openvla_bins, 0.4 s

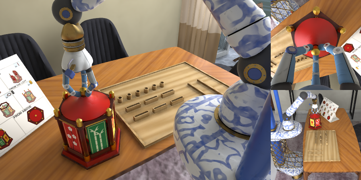R -168 5 678, 3 83 55, -88 -25 41, 17, tips 0 -18 145, 14 8 145, -13 8 144. Base. Camera 1366, -1 -82 -57

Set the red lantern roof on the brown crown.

128 126 127 128 128 128 38 128 106 141 151 144 145 107 143 145 128 128 128
